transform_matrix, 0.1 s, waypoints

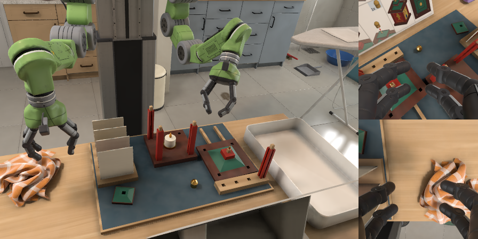R 578 -322 153, 0 0 -100, 2 -100 0, 62, tips 18 -39 147, 18 39 147, -18 39 146, -18 -39 147. L 574 146 203, 51 -40 -76, -61 -79 1, 22, tips 18 19 146, 18 -19 147, -18 -19 147, -18 19 147. Base. Camera 1200 -234 679, -75 31 -59, 33 94 8
right matrix: 1.000 0.023 0.002 0.578 0.023 -1.000 -0.002 -0.322 0.001 0.002 -1.000 0.153; gripper: 0.062; thumb: 0.018 -0.039 0.147; index: 0.018 0.039 0.147; middle: -0.018 0.039 0.146; ring: -0.018 -0.039 0.147
left matrix: 0.607 -0.611 0.508 0.574 -0.464 -0.791 -0.399 0.146 0.646 0.006 -0.763 0.203; gripper: 0.022; thumb: 0.018 0.019 0.146; index: 0.018 -0.019 0.147; middle: -0.018 -0.019 0.147; ring: -0.018 0.019 0.147
base: 0.000 0.000 0.000

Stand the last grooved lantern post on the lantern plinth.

right matrix: 1.000 0.021 0.014 0.578 0.021 -1.000 -0.004 -0.323 0.014 0.004 -1.000 0.153
left matrix: 0.732 -0.279 0.622 0.620 -0.214 -0.960 -0.179 0.204 0.647 -0.002 -0.762 0.200; middle: -0.018 -0.018 0.147; ring: -0.018 0.018 0.147
base: 0.000 -0.001 0.001
